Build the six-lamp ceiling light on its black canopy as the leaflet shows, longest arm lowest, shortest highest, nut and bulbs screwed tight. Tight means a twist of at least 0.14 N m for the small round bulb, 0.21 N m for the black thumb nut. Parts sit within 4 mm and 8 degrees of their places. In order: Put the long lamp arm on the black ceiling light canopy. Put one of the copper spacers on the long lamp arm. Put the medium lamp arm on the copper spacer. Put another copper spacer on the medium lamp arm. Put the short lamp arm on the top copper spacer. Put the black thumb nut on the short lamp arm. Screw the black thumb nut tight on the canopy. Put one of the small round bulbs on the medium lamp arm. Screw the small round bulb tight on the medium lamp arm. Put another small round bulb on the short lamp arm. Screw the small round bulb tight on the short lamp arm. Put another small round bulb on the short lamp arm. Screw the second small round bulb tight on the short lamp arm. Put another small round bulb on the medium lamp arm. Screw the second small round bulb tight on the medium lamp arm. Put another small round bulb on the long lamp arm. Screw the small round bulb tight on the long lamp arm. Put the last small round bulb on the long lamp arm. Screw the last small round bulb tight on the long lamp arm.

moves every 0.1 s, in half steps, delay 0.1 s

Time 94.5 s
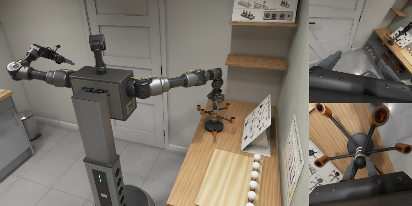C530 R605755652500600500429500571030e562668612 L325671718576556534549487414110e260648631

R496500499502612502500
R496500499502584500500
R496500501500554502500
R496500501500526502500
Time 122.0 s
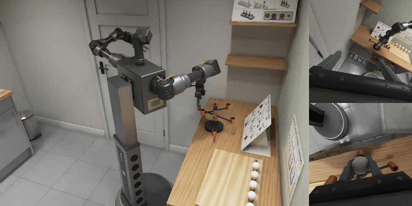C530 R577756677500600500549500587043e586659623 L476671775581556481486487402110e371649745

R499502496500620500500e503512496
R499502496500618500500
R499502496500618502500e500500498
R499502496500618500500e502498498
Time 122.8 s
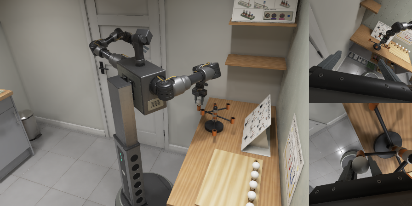C530 R577756677500600500577500436043e587662622 L476671775581556481486487402110e372650745

R496502497500616500500e498504500
R498502500498618500500e499498504
R498502500498620500500e499502504
R498502500500620500500e498500502
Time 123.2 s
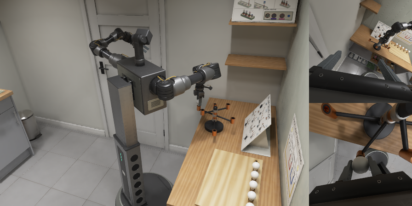C530 R577756677500600500501500400043e587662622 L476671774581556481486487402110e372650745

R498502502500618500500e497496504
R498502502500616500500e500500502
R498502502500620500500e500506500
R500502502500618500500e500506500
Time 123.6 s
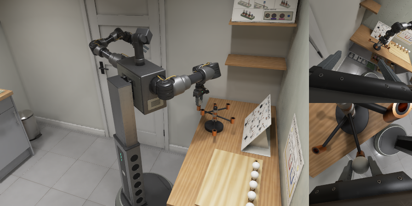C530 R577756677500600500424500435043e587662623 L476671774581556481486487402110e371649745

R500502502500620500500e498500502
R500502502500618500500e500504500
R502502502500618500500e502498500
R502502502500614500500
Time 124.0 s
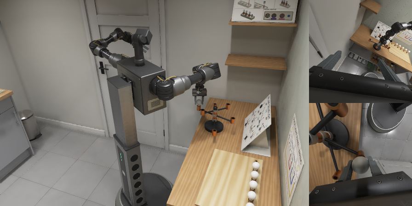C530 R577756677500600499401500516043e587663622 L476671774581556481486487402110e371650745

R502502502500586500500
R502500502500554500500e502510498
R502500502500526500500
hold
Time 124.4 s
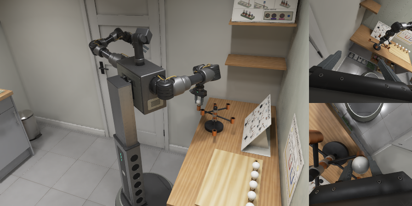C530 R577757677499600499431500572043e588665622 L476671774581556481486487402110e371649745

hold
R502502500500500500511
hold
hold
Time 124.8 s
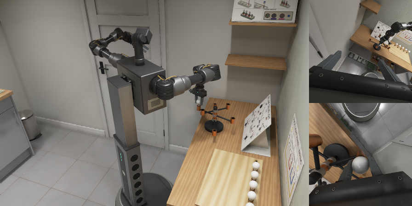C530 R577757677499600499434500575044e588665622 L476671774581556481486487402110e371649745

hold
R500498500500494500500
R500498500500468498500
R500498500500438498500
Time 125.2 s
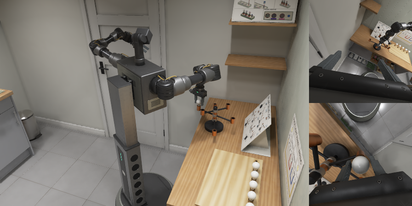C530 R578757677499600499433500574054e588665622 L476671775581556481486487402110e371649745

R498500500500410500500e495474507
R500500500500394500500
R500500500500386500500
R500498500500382500500e493468507
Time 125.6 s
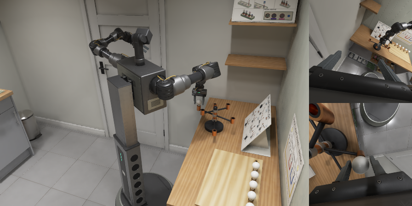C530 R577757677500600500403500523054e587661623 L476671775581556481486487402110e371649745

R500500500500384500500
R500498500500384500500
R498500498500386500500e488472512
R500500500500384500500
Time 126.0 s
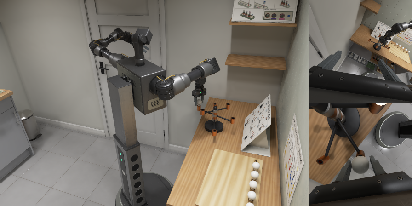C530 R577757677500600500419500442054e585655625 L476671774581556481486487402110e371649745

R500500500500382500500e493480505
R500498498500384500500e500500500
R500498498500382500500
R502500500500384500500e500502500
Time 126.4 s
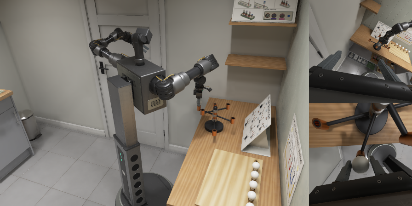C530 R577757677501600500491500400054e583651627 L476671775581556481486487402110e371649745

R500500500500386500500e502506498
R500500500500384500500e500504502
R500500500500384500500e500498500
R500500498500382500500e497498504
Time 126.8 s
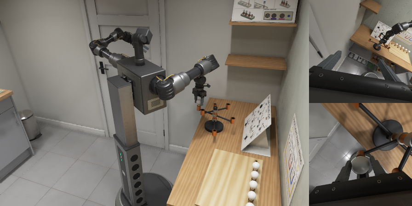C530 R577757677500600500569500427054e583651627 L476671774581556481486487402110e371649745

R500500498500384500500e500500500
R500500500500386500500e502506498
R500500500500414500500
R500500500500448500481
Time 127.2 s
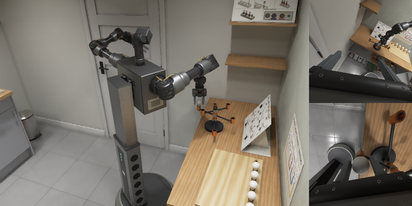C530 R577757677500600500600500504054e583651627 L476671774581556481486487402110e371649745

R500500500500476500500
R500498500500492500500
hold
hold
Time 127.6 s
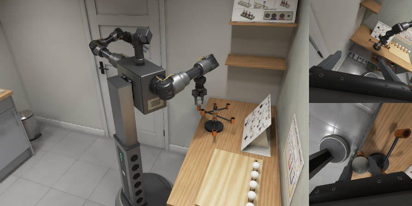C530 R577757677500600500596500528043e583650627 L476671775581556481486487402110e371649745

hold
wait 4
R500496498500530500500
R500498498500564500500
R498498498500592500500
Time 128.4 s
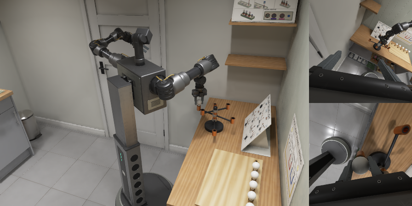C530 R577757677500600500599500514043e583651627 L476671775581556481486487402110e371649745

R498498498500608500500
R498498498500612500500
R498498498500616500500
R496498497502616500500
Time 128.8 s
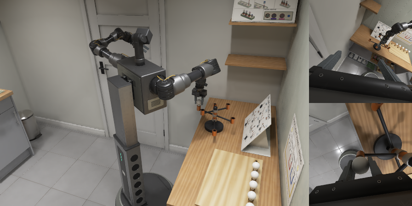C530 R577757677500600500581500441043e585657625 L476671775581556481486487402110e371649745

R496498497502616500500
R498498500500614500500e505524495
R498498500500616502500e502506498
R498498500502614500500
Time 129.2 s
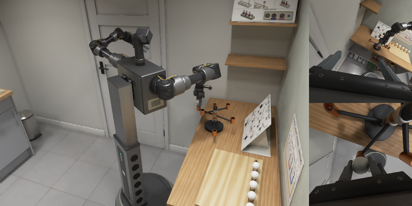C530 R577757677500600500509500400043e587663622 L476671774581556481486487402110e371649745

R498498500500616500500e502500498
R498498502502614500500e498494500
R498498502502614500500e502492498
R500498502500614500500e502502500
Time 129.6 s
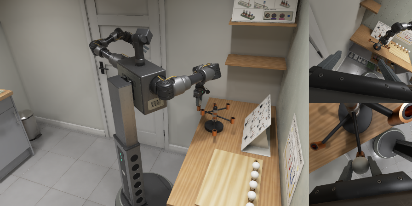C530 R577757677500600500431500428043e587663622 L476671774581556481486487402110e371650745

R500498502500612500500e502498500
R500498502500600500500
R500498502500582500500e500500500
R500498502502566500500e498490500
